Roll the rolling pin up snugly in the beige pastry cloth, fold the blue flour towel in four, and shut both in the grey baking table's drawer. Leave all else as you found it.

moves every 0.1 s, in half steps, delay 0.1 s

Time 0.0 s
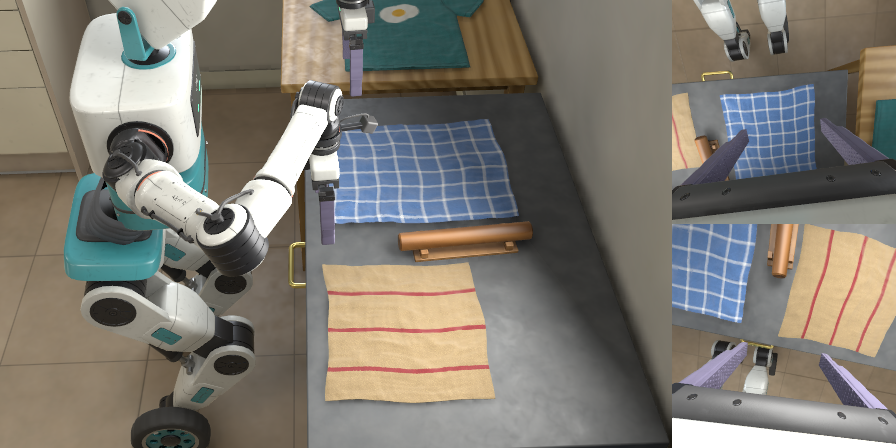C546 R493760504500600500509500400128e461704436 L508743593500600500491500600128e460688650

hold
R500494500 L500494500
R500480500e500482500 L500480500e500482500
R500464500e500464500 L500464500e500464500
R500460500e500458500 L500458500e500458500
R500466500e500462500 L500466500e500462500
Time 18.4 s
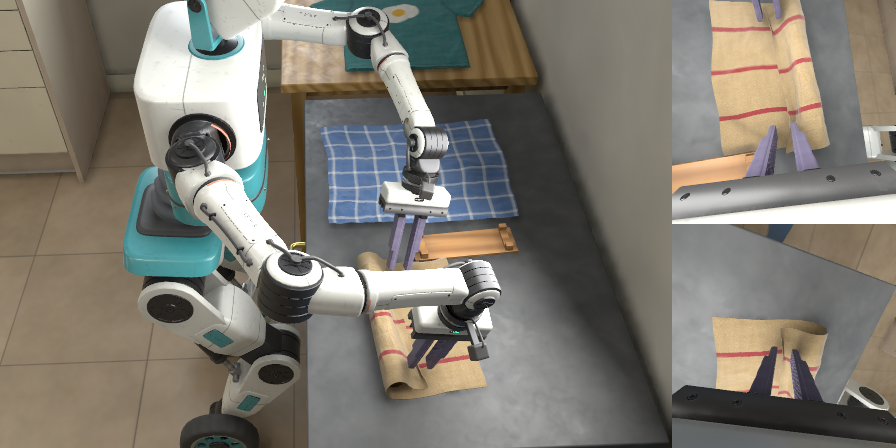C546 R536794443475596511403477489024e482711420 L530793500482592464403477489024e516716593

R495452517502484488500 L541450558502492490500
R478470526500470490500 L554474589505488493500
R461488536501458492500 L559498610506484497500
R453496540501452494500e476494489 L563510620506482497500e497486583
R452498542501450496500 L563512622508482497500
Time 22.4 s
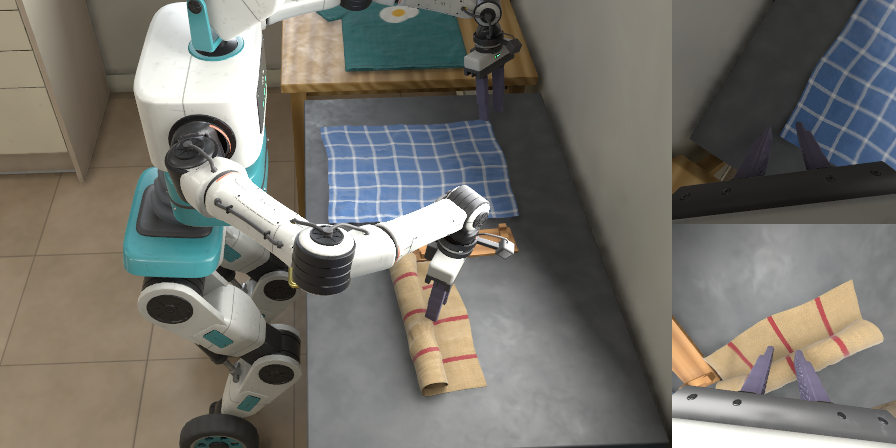C546 R547793472489599498455493411037e494708430 L594793621514598485426500432042e511715638

R465454493
R427478489
R417496488
R428500491
R457502495
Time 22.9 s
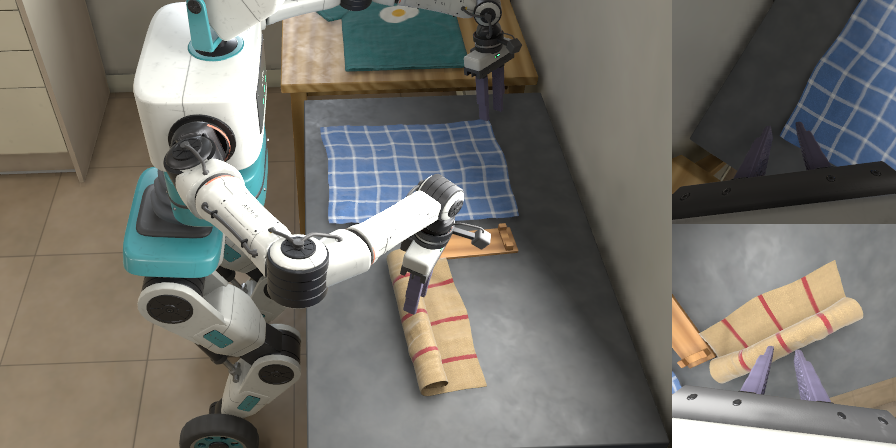C546 R533785470490600498455494411037e485706423 L594793621514598484426500432042e511715638

hold
hold
hold
R498512500
R496522501500502500500
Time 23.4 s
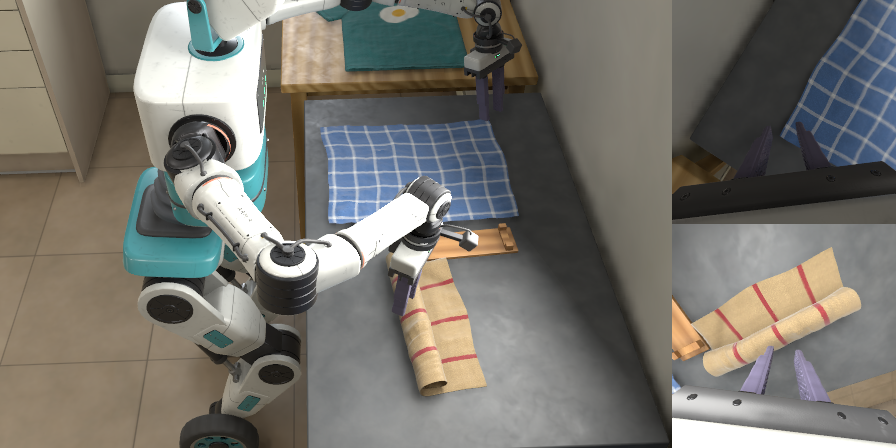C546 R529786470490599498455494411037e482706420 L594793621514598485426500432042e511715638

R498526500e502500502
R504524499500502500500
R529514504
R552506506
R562504507
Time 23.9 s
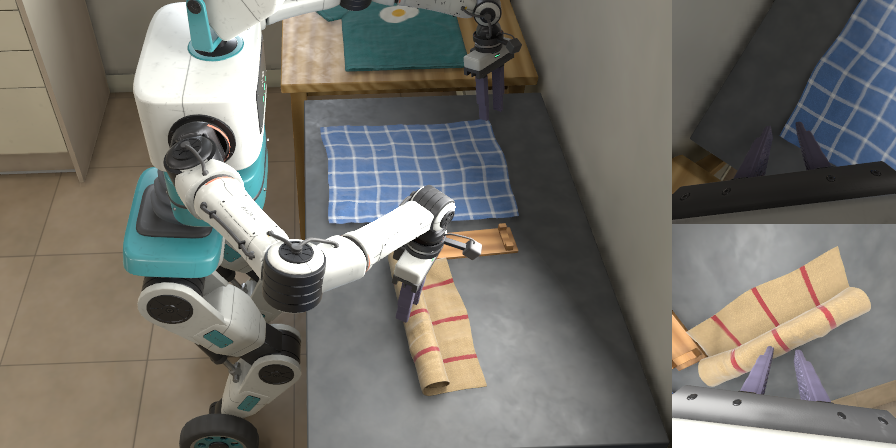C546 R533791470490599499453494412037e484707422 L594793621514598485426500432042e511715638

R562504507
R562504509
R564504508
R562504509
R562504507
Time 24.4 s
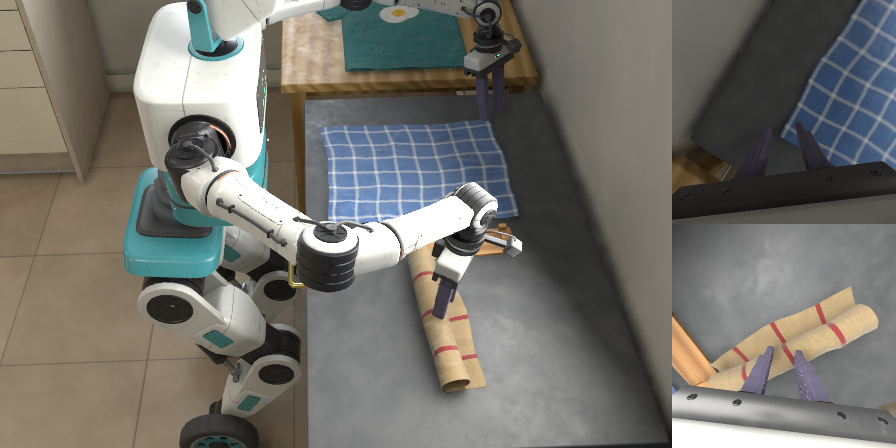C546 R551792472489599499453494412037e496708431 L594793621514598485426500432042e511714638

R562510507
R558510507
R537482504
R508450501e500472502
R465454495
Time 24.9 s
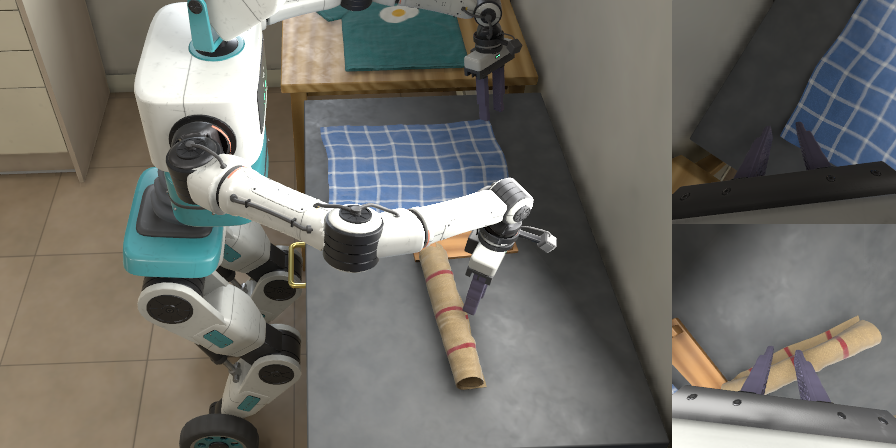C546 R564790474489599499453494412037e505710442 L594793621514598485426500432042e511715638

R427480489
R417498486
R426502491
R455502495
hold
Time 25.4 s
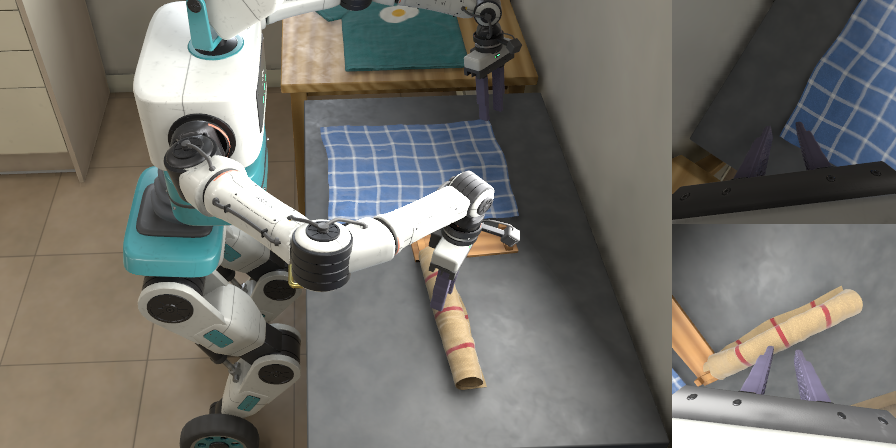C546 R548785472491600499453494412037e494705430 L594793621514598484426500432042e511714638

hold
hold
R498512500
R496522501
R498524500
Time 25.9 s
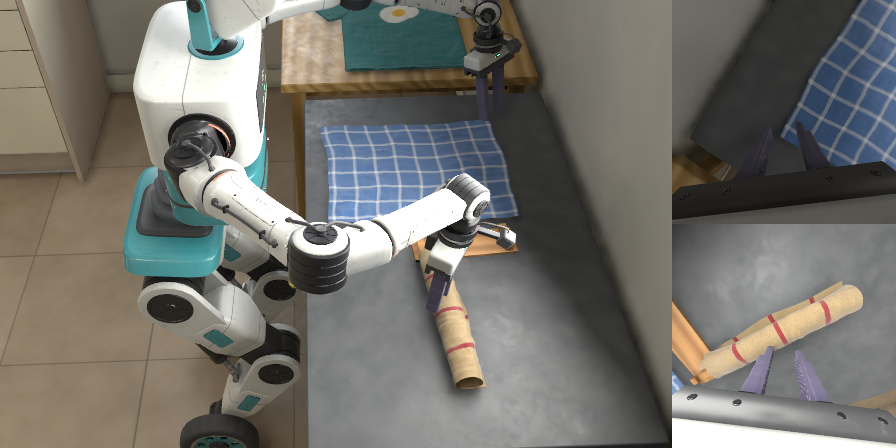C546 R545787472490599499453494412037e493706429 L594793621514598485426500432042e511714638

R504522499
R527514504
R552506506
R562504507
R564504508e539502545
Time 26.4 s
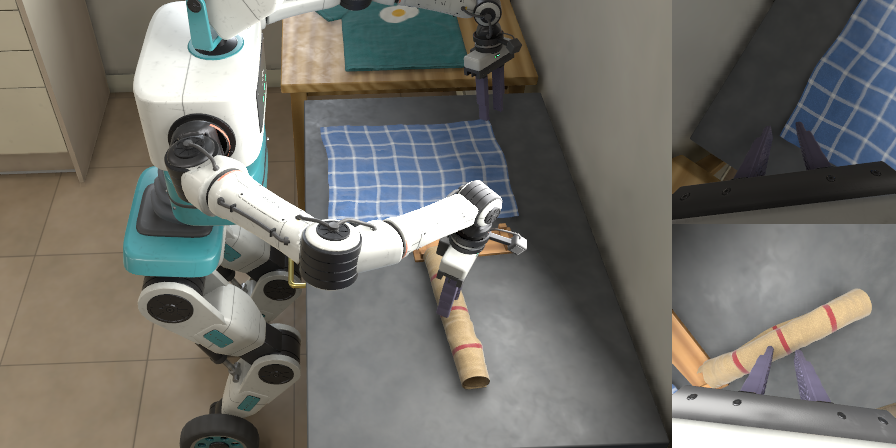C546 R553791473490599499453494412037e497708432 L594793621514598485426500432042e511714638

R564502508e540498551
R564502506e538508551
R564502506e536514553
R564504508
R564508508
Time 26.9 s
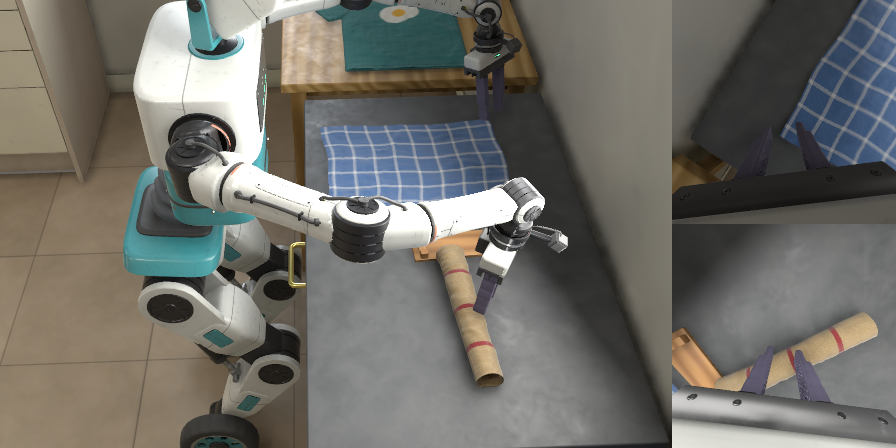C546 R570792475489599499454494412037e508710447 L594793621514598485426500432042e511714638

R560508507
R541478506
R522448509500504498505
R512450523504522497500
R508474537506540499500
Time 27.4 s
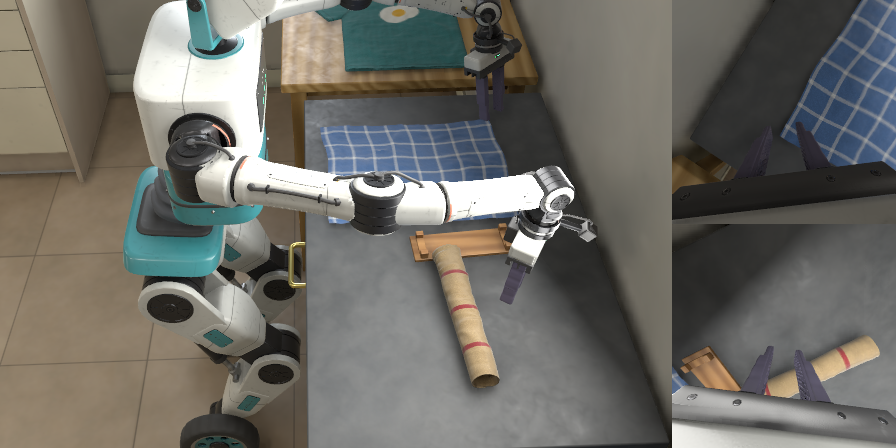C546 R581786477490599500450495413037e515712462 L594793621514598485426500432042e511714638

R508490549508548501500
R507494556510552500500
R507496558510554500500
R509498557510554498500
R507498560510554498500
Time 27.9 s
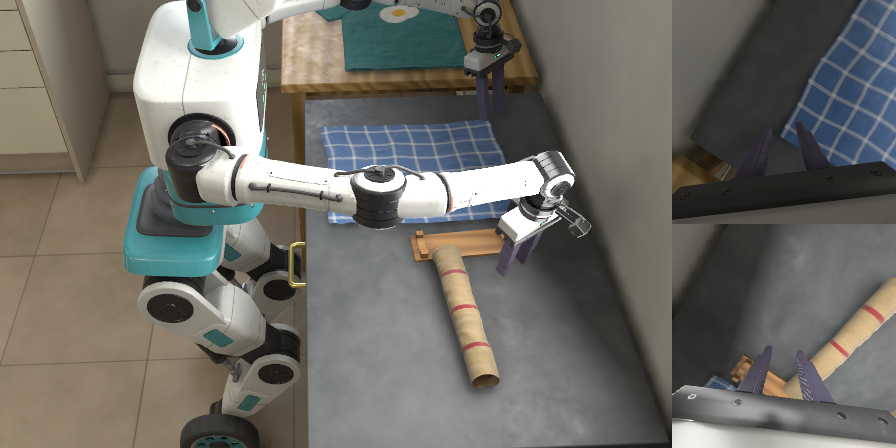C546 R583783490492599511419500442042e516711465 L594793621514598485426500432042e511714638

R508496555510554500500
R508496555510554500500
R509498557510554500500
R511496557510556498500e497490492
R511496557510556498500e497486494
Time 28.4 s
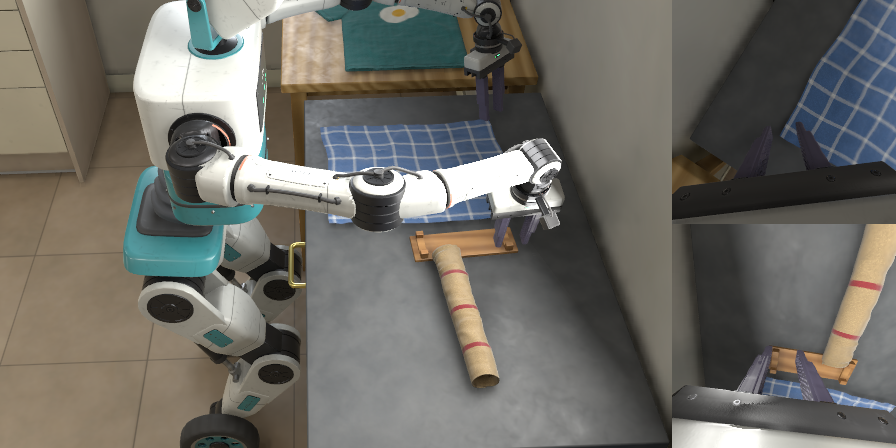C546 R586782508502597523400503495042e515710463 L594793621514598485426500432042e511714638

R508498553510554500500
R510498553510554500500
R512502553510554500500
R514504552510552498500
R514512554508542499500
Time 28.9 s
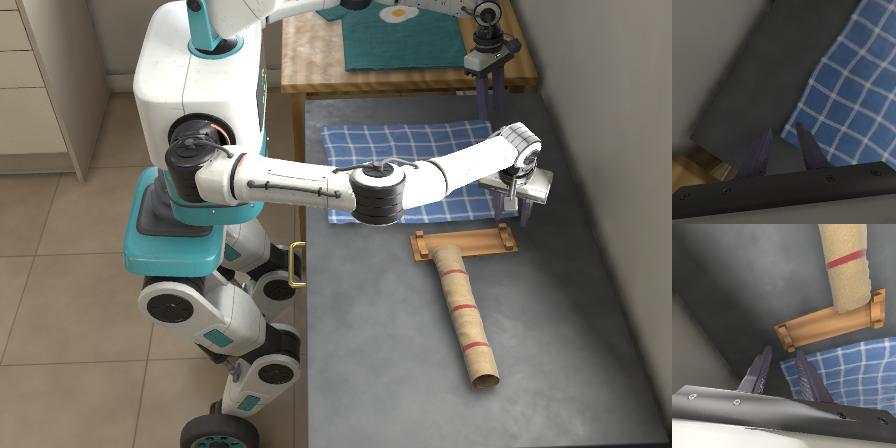C546 R589782523515595527411502545042e515708464 L594793621514598485426500432042e511714638

R517518558506528499500
R520530564504514499500
R524538567
R524542565500502500500
R523536555
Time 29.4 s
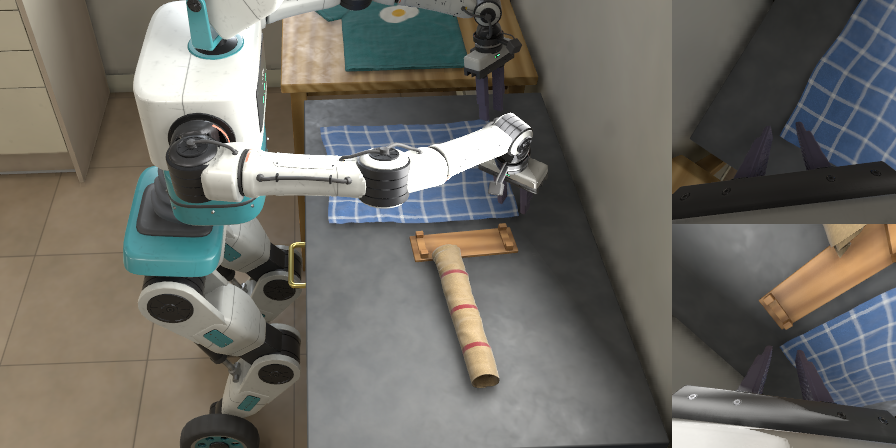C546 R594790540521594527421500561042e518712478 L594793621514598485426500432042e511714638

R513522532
hold
hold
hold
R502516502500498500500 L490520502
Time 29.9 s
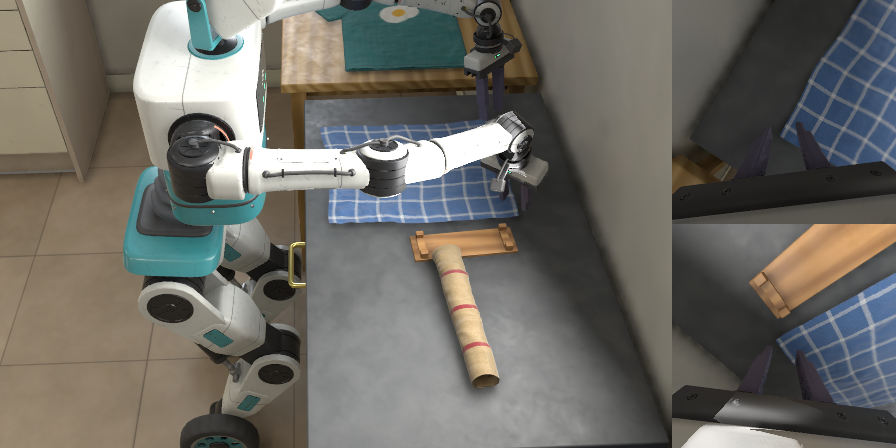C546 R596794545521594527421500561042e519717489 L594793621514598485426500432042e511714638

R502532502 L482540503
R498532502 L486540504
R498522502500500500472 L492526499500500500472
R485510510 L484512486
R473504522 L474504476
